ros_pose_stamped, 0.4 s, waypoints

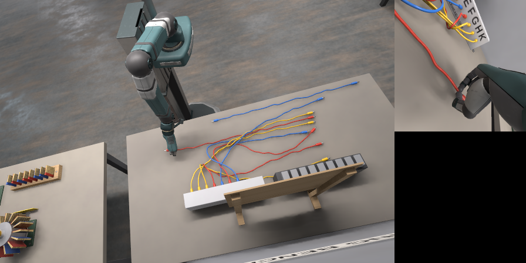R 25 -475 839, -29 -7 -95, 32 -95 -3, 0, tips 18 36 107, 19 51 107, 7 45 63. Base. Camera 426 -896 2004, -20 42 -89, 98 8 -18
pose: {position: {x: 0.0248, y: -0.4745, z: 0.8394}, orientation: {x: 0.975, y: 0.160, z: -0.151, w: 0.012}}
gripper: {position: 0.0000}
thumb: {thumb_x: 0.0178, thumb_y: 0.0359, thumb_z: 0.1067}
index: {index_x: 0.0194, index_y: 0.0507, index_z: 0.1075}
middle: {middle_x: 0.0067, middle_y: 0.0452, middle_z: 0.0627}
base: {forward: 0.0000, left: 0.0000, turn_left: 0.000}

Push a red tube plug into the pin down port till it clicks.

pose: {position: {x: 0.0308, y: -0.4838, z: 0.8782}, orientation: {x: 0.942, y: 0.266, z: -0.202, w: -0.026}}
thumb: {thumb_x: 0.0188, thumb_y: 0.0451, thumb_z: 0.1024}
index: {index_x: 0.0213, index_y: 0.0427, index_z: 0.1032}
middle: {middle_x: 0.0067, middle_y: 0.0457, middle_z: 0.0619}
base: {forward: -0.0001, left: 0.0000, turn_left: 0.001}
